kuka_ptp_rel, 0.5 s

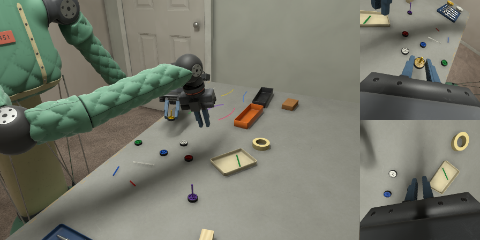R joints 68 6 -77 82 -117 84 -37, 794 247 894, 13 19 -97, 93 32 19, 14. L joints -4 31 4 123 -106 73 -37, 623 276 865, 42 -73 -53, -84 -54 8, 29. Torso joints 701. Camera 1267 -483 1376, -55 69 -47, 80 60 -6

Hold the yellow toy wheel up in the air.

R: PTP_REL {A1 -7.32, A2 7.53, A3 6.10, A4 19.47, A5 -2.66, A6 -5.19, A7 19.40}
L: PTP_REL {A1 0.13, A2 -0.54, A3 0.72, A4 0.46, A5 -0.59, A6 -0.71, A7 2.48}
L: GRIP(19.4)
